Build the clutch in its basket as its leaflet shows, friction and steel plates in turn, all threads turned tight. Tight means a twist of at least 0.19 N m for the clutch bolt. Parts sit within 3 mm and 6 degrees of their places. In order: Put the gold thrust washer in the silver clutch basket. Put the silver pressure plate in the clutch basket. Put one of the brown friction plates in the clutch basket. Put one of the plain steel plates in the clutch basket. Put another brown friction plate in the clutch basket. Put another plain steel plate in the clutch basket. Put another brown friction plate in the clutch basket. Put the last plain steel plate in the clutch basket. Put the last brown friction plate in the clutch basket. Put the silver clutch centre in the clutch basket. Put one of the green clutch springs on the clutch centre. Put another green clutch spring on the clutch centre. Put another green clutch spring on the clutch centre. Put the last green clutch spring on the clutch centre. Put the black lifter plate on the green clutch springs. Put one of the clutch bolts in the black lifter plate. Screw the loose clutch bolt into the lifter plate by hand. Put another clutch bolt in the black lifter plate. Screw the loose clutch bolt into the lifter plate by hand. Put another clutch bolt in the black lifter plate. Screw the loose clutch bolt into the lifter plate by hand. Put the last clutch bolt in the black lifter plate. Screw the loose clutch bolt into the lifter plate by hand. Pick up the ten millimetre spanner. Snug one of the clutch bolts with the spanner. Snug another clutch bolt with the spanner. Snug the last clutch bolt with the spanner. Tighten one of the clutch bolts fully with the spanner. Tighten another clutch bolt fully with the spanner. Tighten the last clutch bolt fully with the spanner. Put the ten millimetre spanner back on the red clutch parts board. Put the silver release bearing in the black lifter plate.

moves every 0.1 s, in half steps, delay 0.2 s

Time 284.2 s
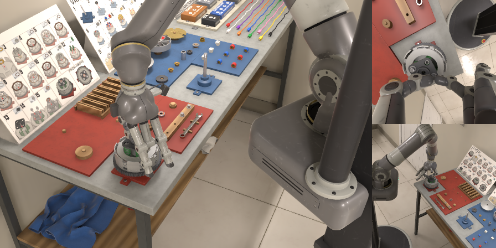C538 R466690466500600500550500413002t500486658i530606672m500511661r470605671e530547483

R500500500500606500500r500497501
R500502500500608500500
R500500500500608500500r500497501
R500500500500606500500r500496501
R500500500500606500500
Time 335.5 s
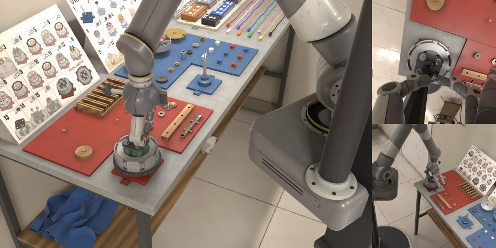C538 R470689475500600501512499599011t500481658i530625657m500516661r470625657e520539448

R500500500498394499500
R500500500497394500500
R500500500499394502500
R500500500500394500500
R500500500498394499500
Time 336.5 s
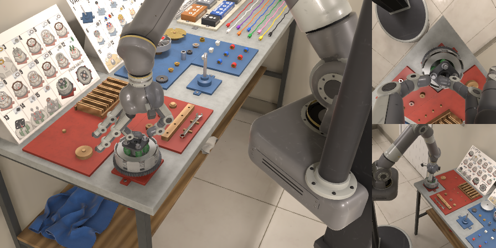C538 R470689474500600500408500461011t500481658i530625657m500516661r470625657e528540468

R502500501498394499500
R502502501500394500500
R500502500500394500500
R501502498498394499500
R500502500500394500500
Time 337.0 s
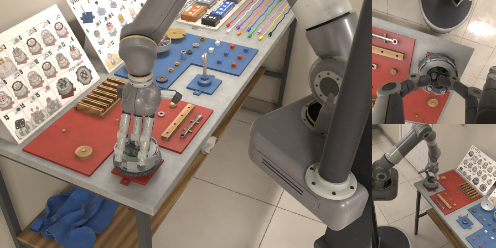C538 R470689474500600501488501401011t500481658i530625657m500516661r470625657e531543478

R500502500499396502500
R500500500500402500500t500505500m500494499
R502500501500422500500
R500500500500446500500e509512521
R500500500500472500500t500504500m500495500
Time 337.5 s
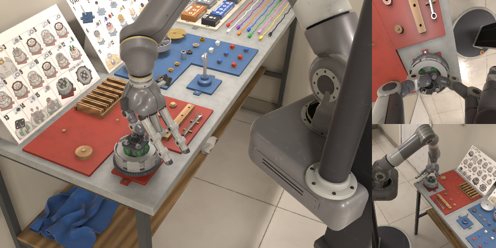C538 R470689474500600500576500435007t500483658i530625657m500514660r470625657e535547487

R500500500t500499500m500499500
Rt500507495i500497502m500486492r500497502
Rt500514490i500494505m500475482r500494505
R500500500500506500500t500519486i500492506m500469475r500492506
R500500500500526500500i500492506r500492506
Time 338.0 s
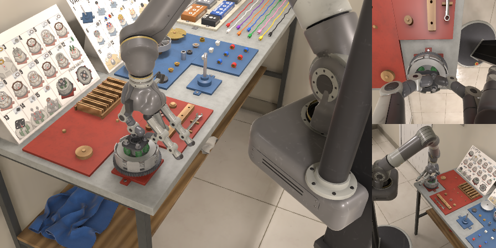C538 R470690474500600500586500450002t500486658i530623659m500511661r470623659e536549490

R500500500500550500500t500521486i500492506m500467475r500492506
R500500500500576500500i500492505r500492505
R500500500500594500500i500492505r500492505
R500500500500604500500i500492505m500467473r500492505
R500500500500606500500i500492505r500492505
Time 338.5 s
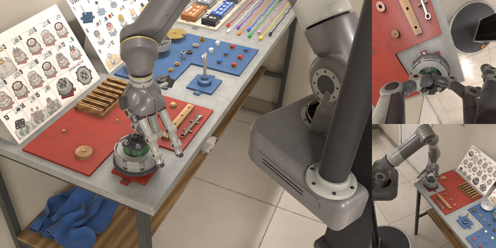C538 R470689474500600500554500416002t500486658i530611667m500511661r470611667e535547487

R500502500500606500500i500492505r500492505
R500502500500608500500i500491504r500491504
R500500500500608500500i500493504r500492504
R500500500500608500500
R500500500500606500500
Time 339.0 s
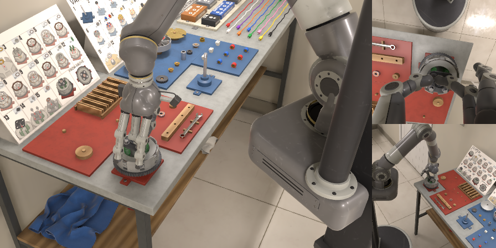C538 R470689474500600500455500411002t500486658i530598674m500511661r470598674e531543478

R500500500500606500500
R500500500500606500500
R500500500500606500500
R500500500500608500500
R500500500500608500500
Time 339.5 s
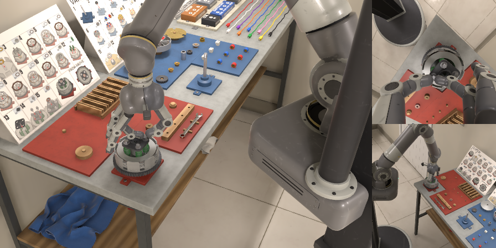C538 R470689475500600500400500494002t500486659i530596676m500511661r470595676e527540468

R500500500501606498500
R500500500503606500500
R500500500502606501500
R500500500502606501500
R502502501500606500500
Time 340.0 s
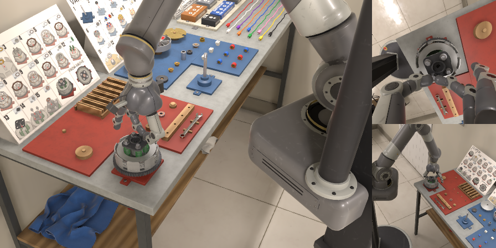C538 R470689475500600500445500584002t500486659i530596676m500511661r470595676e523539458

R501500498500608500500
R501500498501608498500
R501500498501606498500
R500500500502606501500
R500502500502606501500
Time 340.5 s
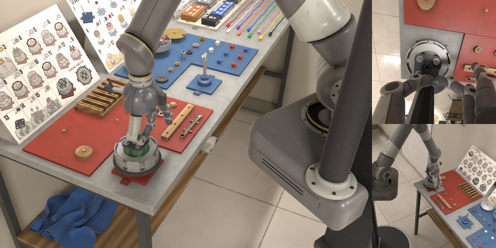C538 R470690475501600500546500589002t500486659i530596676m500511661r470595676e519539448

R501500498501606498500
R500500500501606498500
R500500500503606500500
R500500500502602501500e485512462
R500500500500584500500
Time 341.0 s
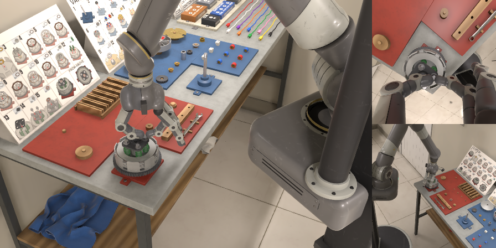C538 R470690475500600500600500505002t500486659i530596676m500511661r470595676e515541437

R500500500500560500500
R500500500500530500500
R500500500500508500500
hold
hold
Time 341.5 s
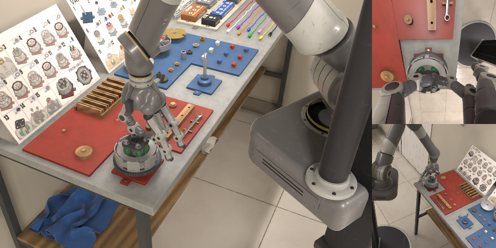C538 R470690474500600500586500450002t500486659i530596676m500511661r470595676e512544429

Rt500511493m500481488
Rt500501500m500499500
Rt500498500m500501500
R500500500t500497500m500503500
Rt500495500m500505500
Ri500508496m500505500r500508496
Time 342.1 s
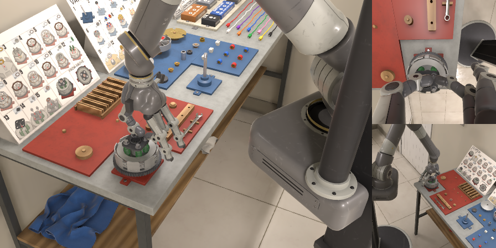C538 R470690474500600500587500450002t500486659i530596676m500511662r470595676e512544429

Rt500498499i500516491m500503499r500517491
Ri500521487r500517490
Ri500519487m500500499r500516489
Rr500514489
R500494500i500508493r500511491
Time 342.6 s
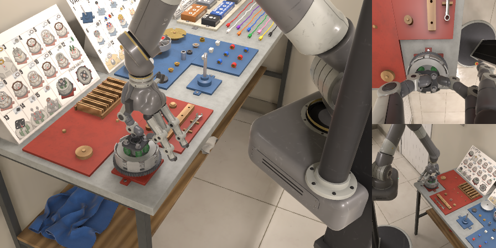C538 R470690474500600500586500450011t500482658i530610669m500516661r470609669e512544429

R500482500
R505466503500494500500i500503497r500504497
R510450510501484498500i500505496
R518446520500464500500t500499500m500501500
R530456534498436499500i500503497
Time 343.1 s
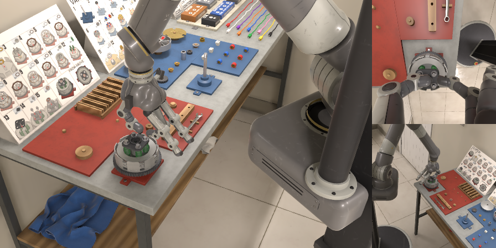C538 R470686475500600500587500452011t500482658i530621660m500516660r470623658e515541428

R542464545498418499500
R544468548500410500500t500499500
R546468550500408500500t500498500m500501500
R546470550500408500500
R542472547498414499500m500502500
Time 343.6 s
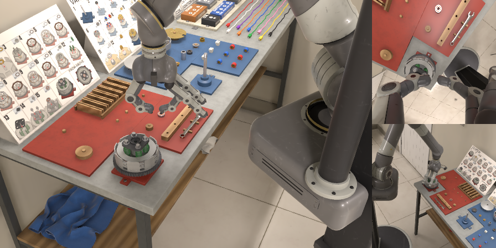C538 R479674485500600500599500512013t500481658i530624657m500517660r470624657e528532438

R539474542500422497500
R530478534501436498500
R521486522500458500500
R512492511500478500500
hold
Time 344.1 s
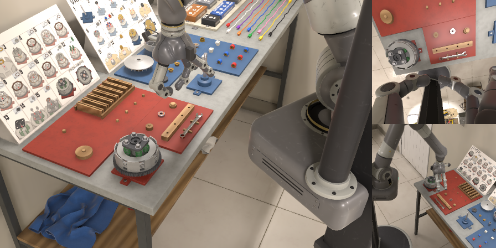C538 R490666497500600500561500579016t500479658i530625657m500519660r470624657e539527447

R500500500
hold
hold
R500504500
R500514500e499516502
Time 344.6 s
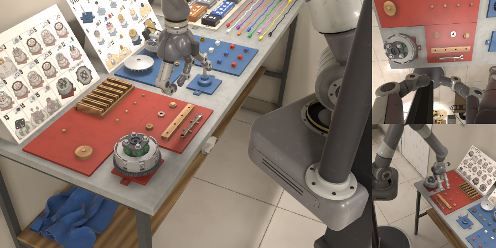C538 R491665498500600500553500585016t500479658i530625657m500519660r470624657e541527448

R500528500e502530501
R500540500e499540502
R500550500e492544504
R500546500e495542504
R500538500e500538500
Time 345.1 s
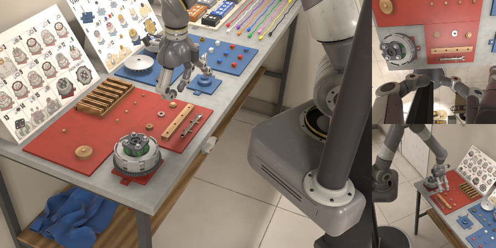C538 R491671498500600500553500584016t500479658i530625657m500519660r470624657e540532448

R502536501500500500500e501538498
R502540501e500540500
R500538500e500540500
R500538500e500538500
R500536500e503538500
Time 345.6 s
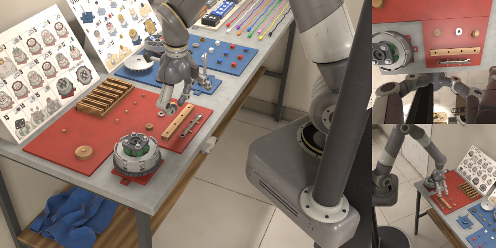C538 R491683498500600500553500585016t500479658i530625657m500519660r470624657e540544449

R500538500e503540500
R500532500e505538496
R500522500e508530496
hold
hold
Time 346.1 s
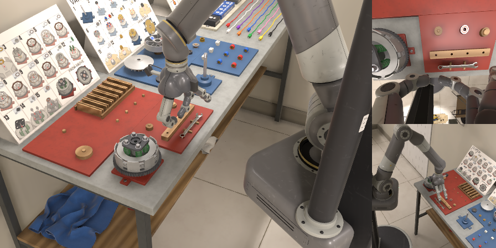C538 R491694498500600500554500584016t500479658i530625657m500519660r470624657e540555448

hold
hold
hold
R503494500
R502490501501500498500
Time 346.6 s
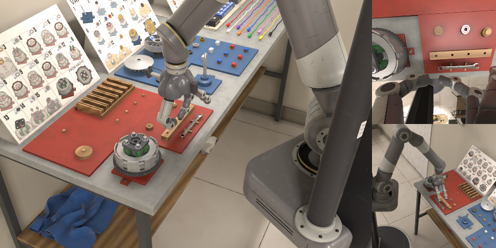C538 R491695498500600500553500585016t500479658i530625657m500519660r470624657e541556448

R508508506507500497500
R514530512512500494500
R517546514516500492500
R515552513515500493500
R511542508511500495500
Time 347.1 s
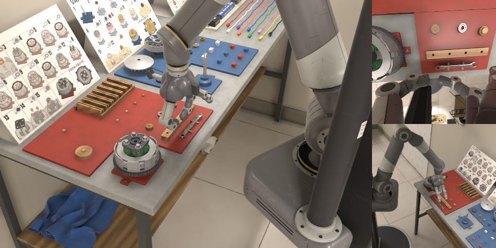C538 R493697500503600505553494584016t500479658i530625657m500519660r470624657e539557447

R505526503
hold
R500502500
hold
hold
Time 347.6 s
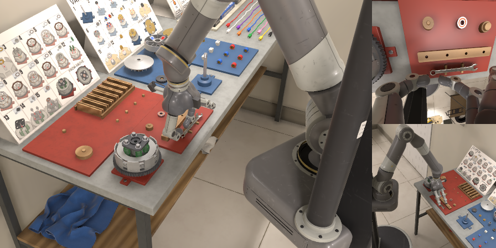C538 R496706502507599513553486583016t500479658i530625657m500519660r470624657e532560447

R500508500
R500516500
R500524500
R500528500
R502524501
